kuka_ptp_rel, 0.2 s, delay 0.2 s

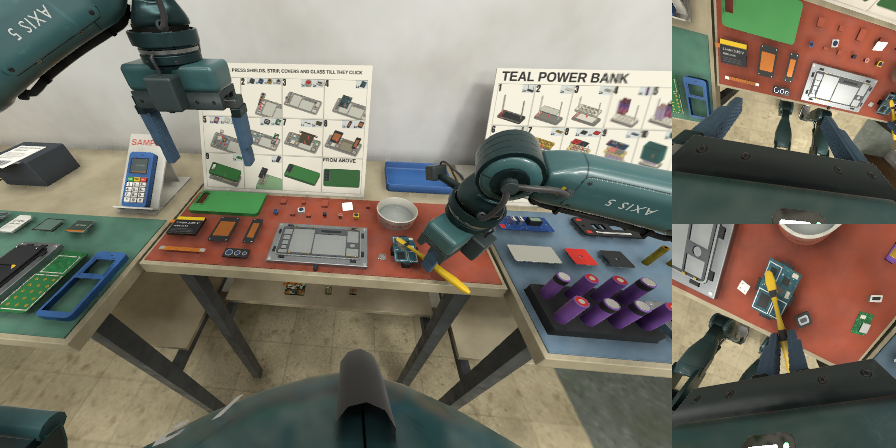R joints 88 48 -84 122 -95 86 -146, 402 -141 38, 13 11 -99, 64 -77 0, 12. L joints 102 45 -72 96 -78 115 -125, 445 226 204, 0 0 -100, 0 -100 0, 110. Torso joints 305. Base. Camera 112 7 385, 73 6 -68, 8 -100 0

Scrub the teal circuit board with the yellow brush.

R: PTP_REL {A1 -0.12, A2 -0.10, A3 0.00, A4 -0.16, A5 -0.11, A6 -0.02, A7 -0.07}
R: GRIP(0.3)
L: PTP_REL {A1 -0.02, A2 0.01, A3 -0.01, A4 -0.03, A5 -0.02, A6 -0.01, A7 -0.05}
